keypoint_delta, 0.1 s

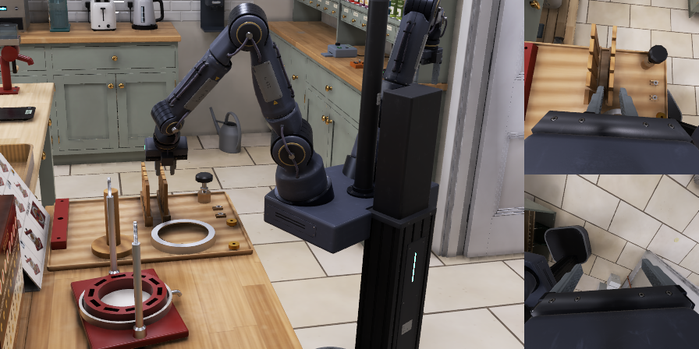R 574 538 2328, 0 100 0, 73 0 68, 110. L -252 681 1796, -12 84 53, 98 0 22, 28. Base. Camera 1704, 1 36 93, 100 -3 0

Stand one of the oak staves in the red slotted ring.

R500500500 L500504500
